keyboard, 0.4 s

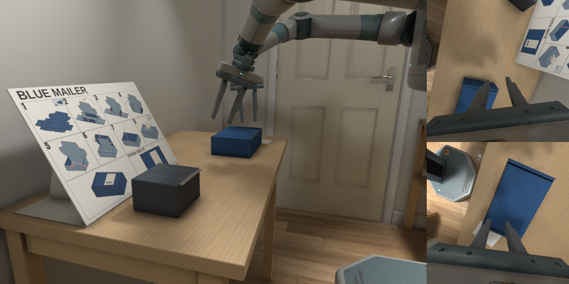R 141 183 1145, 8 100 -3, -99 9 8, 40. L 28 143 933, -34 94 7, -93 -33 -17, 46. Base. Camera 1055, 0 24 97, 100 0 0

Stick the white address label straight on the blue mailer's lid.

R> r5 w43 i1 q21 j2 L> d53 f1 s4 k10 e29 j8
